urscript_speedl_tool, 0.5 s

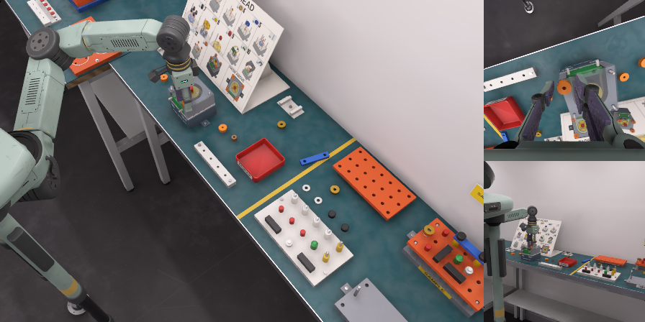R -189 1026 899, 0 100 0, -33 0 94, 36. Base. Camera 1144, -2 83 56, 100 3 0

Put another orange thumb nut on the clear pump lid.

speedl(in_tool([0.000, 0.012, -0.062, 0.00, 0.00, -0.31]), a=5)
rq_move(178)
set_base([0.000, 0.000, 0.000])
